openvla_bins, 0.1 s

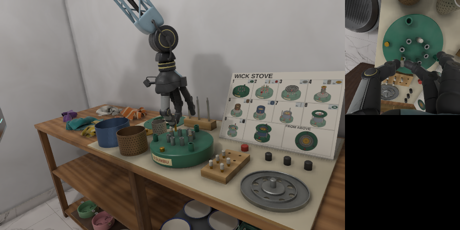R 7 15 817, 14 94 31, 48 -33 81, 6, tips 0 -17 175, 30 95 176, 0 13 177, -30 95 176. Camera 419, -12 -95 -28

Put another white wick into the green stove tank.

127 134 131 129 130 129 0 128 128 128 128 128 128 128 128 128 128 128 128
